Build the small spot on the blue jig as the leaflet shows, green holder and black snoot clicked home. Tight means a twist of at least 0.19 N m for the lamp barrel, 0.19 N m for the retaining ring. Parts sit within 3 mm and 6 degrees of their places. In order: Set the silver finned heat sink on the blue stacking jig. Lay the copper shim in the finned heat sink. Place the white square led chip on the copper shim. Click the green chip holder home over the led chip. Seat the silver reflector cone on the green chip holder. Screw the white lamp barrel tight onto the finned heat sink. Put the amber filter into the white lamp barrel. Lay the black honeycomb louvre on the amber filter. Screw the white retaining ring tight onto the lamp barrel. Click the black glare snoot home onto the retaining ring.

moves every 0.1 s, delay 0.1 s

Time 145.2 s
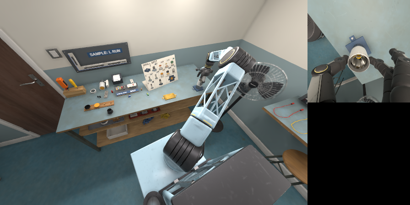C552 R631686472500600499532501595052t500461675i530595676m500536677r470604673e604570371

R499501501500546500500e490497506
R499501501501546500500
R499501500501546500500
R499501500501545500500
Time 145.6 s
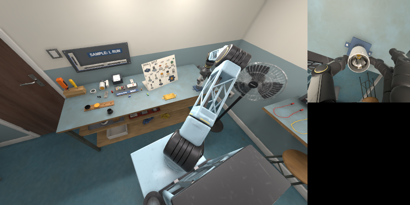C552 R631687472500600500584500554052t500461675i530595676m500537677r470604673e599568373

R499501500500546500500
R499501500500547500500
R499501500500548500500e487498506
R499501500500548500500
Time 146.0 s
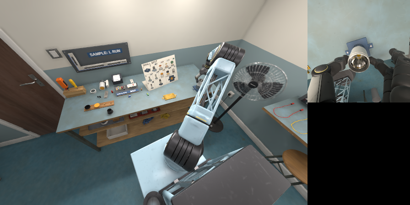C552 R632687472500600500599500488052t500461675i530595676m500537677r470604673e592566376

R499501500500548500500
R498501501501547500500
R498501501501546500500t500510498m500485497
R499501500500535500500t500504499m500493499
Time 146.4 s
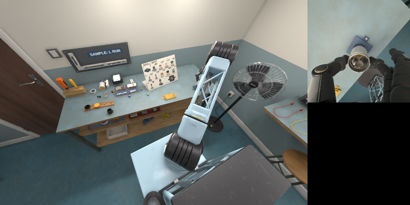C552 R632687472500600500568500427052t500461675i530595676m500537677r470604673e586565379

R499501501500520500500t500499500m500499500e497500502
R499501501500508500500m500499500
Rt500498500m500499500
R499501500t500498500m500499500
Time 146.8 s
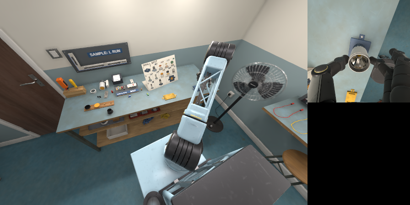C552 R631687472500600500545500411055t500460675i530595676m500539678r470604673e583565381

Rt500497500m500501500
Rt500494500i500507497m500504500r500505497
R500500500500493500500i500518490m500505500r500511493
R500500500500475500500i500520488
R501499500500459500500i500516489m500502500r500513490
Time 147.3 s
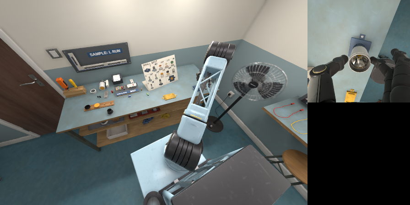C552 R631687472500600500549500413064t500456675i530603672m500543678r470610669e584565380

R501499499500453500500i500513491
R500500499500452500500i500509493
R500500500500452500500r500505496e517503492
R500500501499452500500r500504496
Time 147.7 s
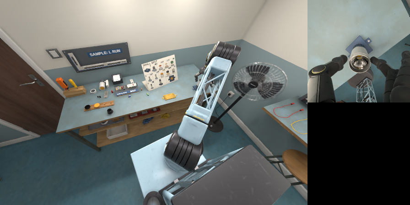C552 R631687472500600500592500460067t500454675i530622659m500545678r470620661e589565378

R501500500499453500500i500501499
R500500500500454500500i500501499
R500499500500454500500e517504491
R500499500500454500500
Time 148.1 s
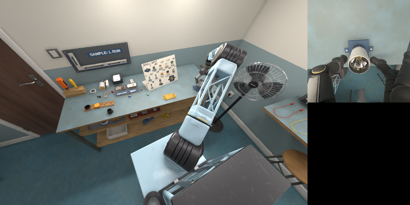C552 R632687472500600500596500528067t500454675i530624657m500545678r470624657e595567375

R500500500500454501500
R499500499499455500500
R500500500500455500500
R500500500500454500500
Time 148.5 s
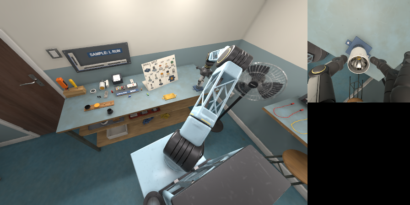C552 R631687472500600499557500582067t500454675i530624657m500545678r470624657e601569372

R500500499500454500500e514506493
R500500499499455500500
R499500500499455500500
R499500500500454500500e513508494
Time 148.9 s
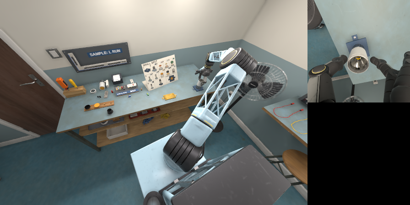C552 R631687472500600500492500600067t500454675i530624657m500545678r470624657e606571369

R499500500500454500500
R501499499500455500500
R500500500500455500500
R500500500499455500500e513511494
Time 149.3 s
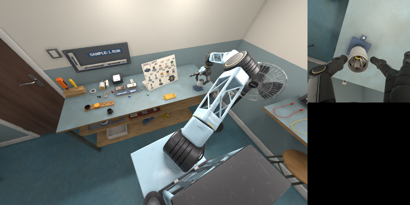C552 R631687472500600500431500573067t500454675i530624657m500545678r470624657e611574367

R500500499499455500500
R500500500500455500500
R499500499500456500500
R499500499500457500500
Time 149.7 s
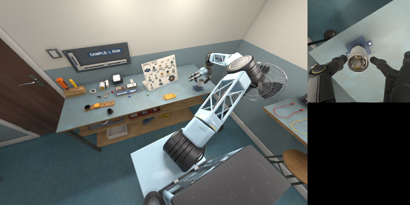C552 R631687472500600500401500514067t500454675i530624657m500545678r470624657e616578364

R501500500500456500500e510510495
R500500500500456500500
R500500500500456500500e510511495
R499500499500456500500e518522493
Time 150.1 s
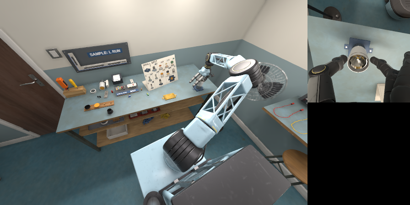C552 R631687472500600500413500451067t500454675i530624657m500545678r470624657e620581362

R500501499499454500500e525538489
R501501499500458500500t500502500m500498500e525541489
R501500500500472500500t500506500m500494500e515528493
R500499500500486500500t500509500m500491500
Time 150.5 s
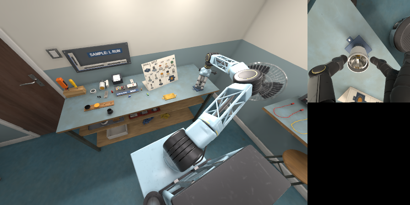C552 R631687472500600500460500408067t500454675i530624657m500544678r470624657e628594358

R500500500500495500500t500510500m500489500
Rt500501500i500499501m500498500r500500501
Rt500504499i500495504m500493498r500495504
Rt500508498i500493506m500486496r500493506
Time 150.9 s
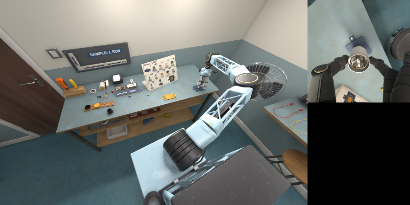C552 R631687472500600500473500404055t500460676i530624657m500538678r470625657e630597358

R499500500500505500500t500511498i500492506m500485496r500490508e497494501
R499500500500522500500t500513498i500492506m500483497r500494505e487476506
R498500500500538499500i500492506r500496503e476459511
R499499500500545499500i500492505r500498501e471458514
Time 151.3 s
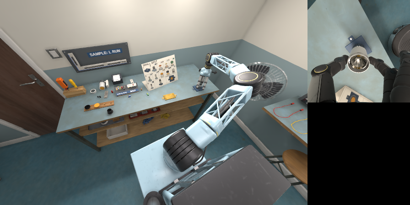C552 R631687472500600501460500408052t500460675i530615664m500536677r470611668e628593359

R499500500500545500500i500492505m500483496r500498501
R500500500500544501500i500492505r500498501
R500500500500544500500i500492505r500495503
R499500500500544500500i500492505r500494503
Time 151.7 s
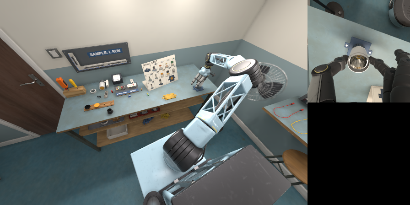C552 R631687472500600500412500452052t500460676i530606671m500536678r470609670e619580363

R499500501501544500500
R499500500501544500500i500496502r500495502
R499500500500544500500i500498500r500494503
R499500500500545500500e492495506
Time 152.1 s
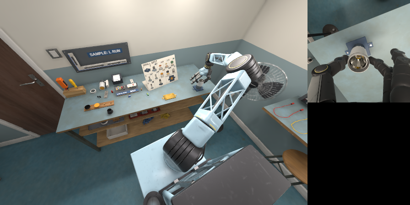C552 R631687472501600501401500515052t500460676i530598675m500536678r470602673e614576365

R499500501500545500500i500498501m500484496r500495502
R498500501500545501500
R498500501500546500500
R499501500501546500500
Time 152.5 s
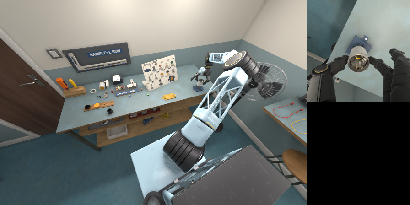C552 R631687472500600499432501573052t500460676i530596676m500536678r470595676e610573368

R499501500501546500500
R499501500501546501500e490495505
R499501501500546501500
R499501501500546500500
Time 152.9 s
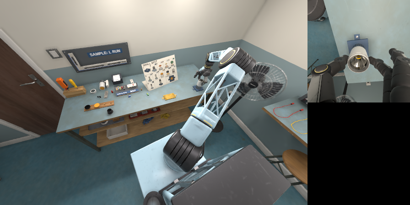C552 R631687472500600500493500600052t500460676i530595677m500536678r470595676e604570370

R499501501501546500500e489495506
R499501500501545500500
R500501500501545500500
R499501501500546500500
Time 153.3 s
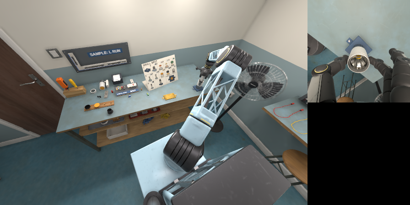C552 R632687472500600500557501582052t500460676i530595677m500536678r470595676e599568373

R499501500500547500500e488497506
R499501500500547500500
R499501500501548500500
R499501500500548500500
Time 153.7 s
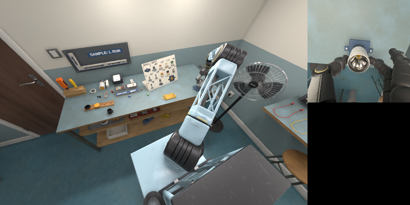C552 R632687472499600500596501527052t500461676i530595677m500536678r470595676e594567376

R499501500500548500500
R499502500500548500500e487499507
R499501500500548500500
R499501500500548500500
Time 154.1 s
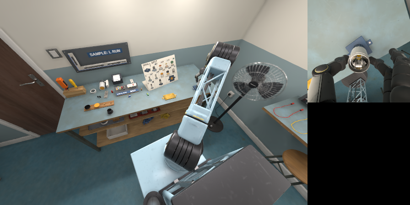C552 R632687472500600500590500457052t500461676i530595677m500537678r470595676e587565379

R498501501500544500500t500508498m500487497
R499501500501530500500t500502500m500496500
R499501500500516500500t500499500m500499500
R499501500500506500500m500499500
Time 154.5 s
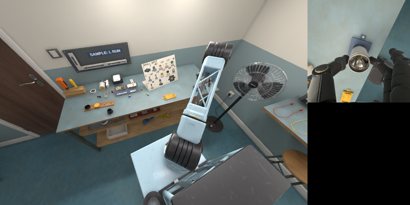C552 R632688472500600500550500414053t500462676i530595677m500538678r470595676e581565382

Rt500499500m500500499
Rt500498500
Rt500496500m500502500
R500500500t500493500i500511494m500505500r500511494
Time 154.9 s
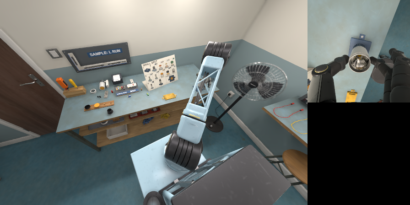C552 R631688472500600500545500411057t500460676i530595677m500541678r470595676e581565382

R500500499500486500500i500517491m500505500r500520489
R501500499500468500500i500520487m500503500r500520488
R501499500500457500500i500514490r500517488e517500492
R501499500500454500500i500511491m500499500r500511492
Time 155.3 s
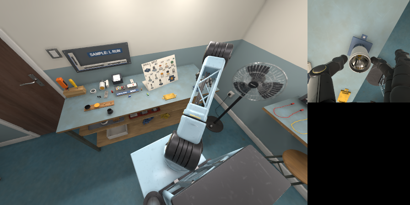C552 R631688472500600500564500423067t500454676i530611668m500545678r470612667e583565381

R500499500500453500500i500509493r500507494
R500500500500453500500i500506495r500503497
R500500500500454500500i500503497r500502498
R500500500500454500500e516503492
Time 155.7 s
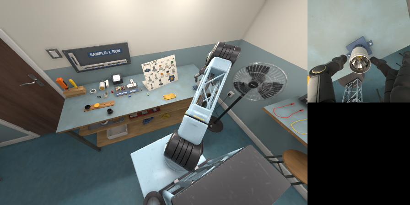C552 R632688472500600500598500481067t500454676i530623658m500545678r470623658e589566378

R500499500500454500500i500501499
R500499500500454500500
R500500500499454500500
R500500500499454500500e515506493
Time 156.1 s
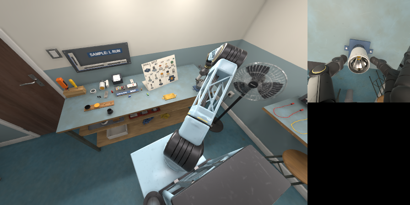C552 R631688472500600500588500548067t500454676i530624657m500544678r470625657e595567375

R500500500500454500500
R500500499500454500500
R499500500500454500500
R499500500500454500500e515507493
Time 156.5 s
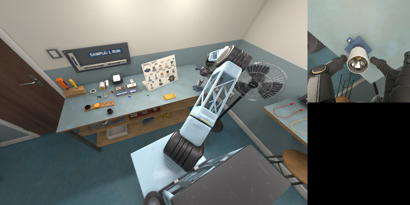C552 R631688472500600500538500593067t500454676i530625657m500544678r470625657e601569372

R500499500500454500500
R500499499499454500500
R499500500499454500500
R500501500500454500500
